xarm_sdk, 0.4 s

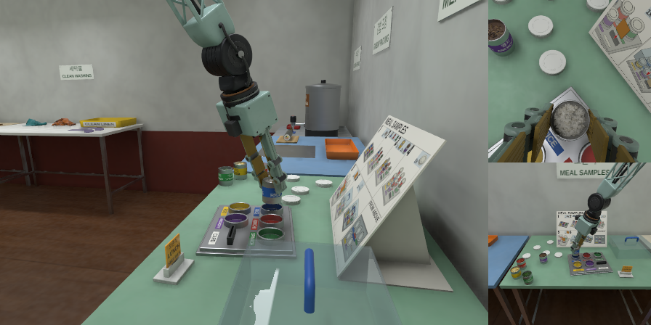R 804 284 955, 36 14 -92, 35 -94 0, 50. Base. Camera 493 -476 1205, 29 93 -23, 95 -30 -2
arm.set_servo_cartesian([804.4, 284.0, 955.1, -179.9, -22.9, 20.3])
arm.set_gripper_position(243)
base.move(0.0, 0.0, 0.0)

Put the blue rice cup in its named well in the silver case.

arm.set_servo_cartesian([802.8, 284.0, 948.4, -179.9, -22.9, 20.4])
arm.set_gripper_position(196)
base.move(0.0, 0.2, 0.0)
